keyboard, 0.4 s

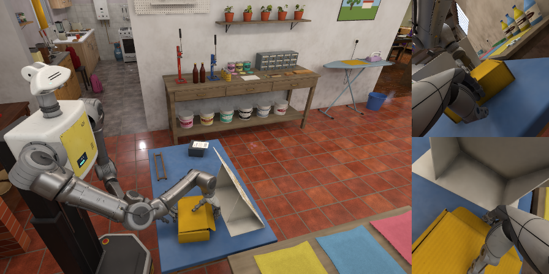R -10 978 794, -51 86 -6, 85 52 10, 104, tips 9 -10 133, 25 115 134, 6 113 136, -11 114 131. L -184 1004 760, 41 91 2, -91 41 -3, 24, tips 15 -30 134, 25 -71 135, 6 -71 135, -11 -71 132. Base. Camera 1821, 0 54 84, 100 0 0

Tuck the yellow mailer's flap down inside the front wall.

R> a18 r12 s2 i1 l4 x1 index 0 -1 1 L> middle 0 1 0
